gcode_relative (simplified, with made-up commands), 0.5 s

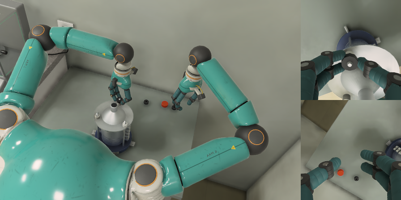R 456 -246 263, 0 0 -100, -73 69 0, 31, tips 0 -25 145, 12 23 146, -12 24 147. L 413 8 202, -4 0 -100, -39 -92 1, 16, tips 0 17 145, 12 -16 146, -12 -16 146. Base. Camera -238 -270 999, 65 15 -74, 35 -93 12

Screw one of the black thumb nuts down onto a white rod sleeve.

T1 G91 G1 X0.0 Y0.0 Z0.0 A0.0 B0.0 C0.0 S30.9
T2 G91 G1 X-0.5 Y1.5 Z0.3 A-2.2 B-1.2 C-61.6 S1.6
